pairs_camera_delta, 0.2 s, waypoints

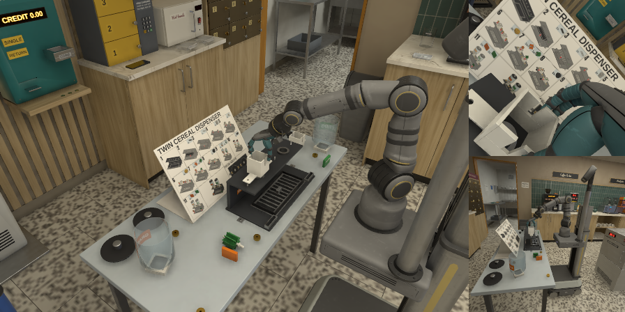R 92 -3 1166, 1 83 55, -82 -31 48, 53, tips 12 6 105, 20 71 105, 5 71 105. Base. Camera 887, -1 -82 -57

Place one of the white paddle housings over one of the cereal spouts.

position x=+0 y=+1 z=+0 rotation rx=+0.0 ry=+0.1 rz=+0.4 grip=-15 thumb thumb_x=+1 thumb_y=+21 thumb_z=-3 index index_x=-1 index_y=-10 index_z=-1 middle middle_x=-1 middle_y=-10 middle_z=-2 | base forward=+0 left=+0 turn_left=+0.0
